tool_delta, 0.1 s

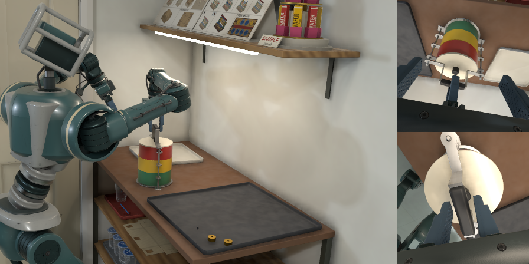R -142 502 1918, 1 100 -1, 97 -1 24, 32. L -299 428 1863, 44 88 16, -34 0 94, 110. Base. Camera 725, 1 26 97, 100 -5 0

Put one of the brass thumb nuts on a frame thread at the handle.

R499500484500500500505 L504498498500505500500 B500500500
